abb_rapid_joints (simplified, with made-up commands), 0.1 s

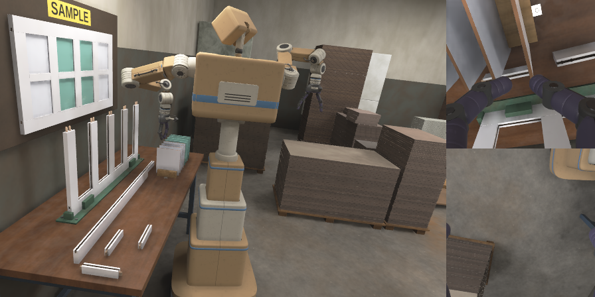R joints 116 2 71 133 84 30 39, 171 -497 1228, 0 0 -100, 0 100 0, 126, tips 0 -74 146, 0 74 147. L joints 39 69 -68 135 -82 -33 128, 203 367 968, 5 3 -100, -92 38 -4, 15, tips 0 16 146, 0 -16 146. Torso joints 680. Base. Camera -1459 231 1453, 94 -13 -30, -10 -99 11
T_ROB_R: MoveAbsJ [116.0,2.3,71.1,132.9,83.6,30.5,38.6], v10, fine, tool0;
T_ROB_R: g_MoveTo 126.1;
T_ROB_R: Set_thumb [0.0,-74.4,146.1];
T_ROB_R: Set_index [0.0,73.6,146.7];
T_ROB_L: MoveAbsJ [39.3,69.1,-67.8,134.7,-82.3,-33.4,127.7], v10, fine, tool0;
T_ROB_L: g_MoveTo 15.4;
T_ROB_L: Set_thumb [0.0,16.3,146.1];
T_ROB_L: Set_index [0.0,-15.7,146.3];
Set_torso [680.2];
Set_base [0.0,0.0,0.0];

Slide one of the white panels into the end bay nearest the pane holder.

T_ROB_R: MoveAbsJ [116.1,2.4,71.0,133.0,83.5,30.5,38.4], v10, fine, tool0;
T_ROB_L: MoveAbsJ [50.9,62.9,-76.9,128.0,-83.6,-27.0,138.5], v500, fine, tool0;
T_ROB_L: g_MoveTo 15.5;
T_ROB_L: Set_index [0.0,-15.9,146.4];
